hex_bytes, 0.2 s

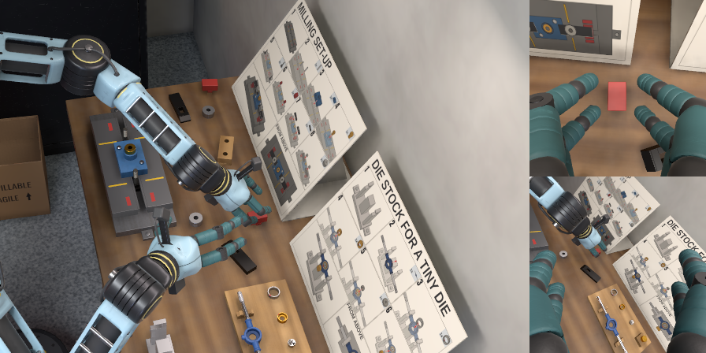R -3 1189 869, 42 40 81, 88 -39 -26, 112, tips 19 -66 131, 19 66 131, -19 66 131, -19 -66 131. L 104 1464 1148, 58 78 24, 37 1 -93, 36, tips 19 26 131, 19 -26 131, -19 -26 131, -19 26 131. Base. Camera 2387, 7 76 64, 100 -8 0

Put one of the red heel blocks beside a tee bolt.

8008008008008008000008008008008008008008008008008008008007F97FD8847F18007F3AE5800800800800800800800800800800800800800800800
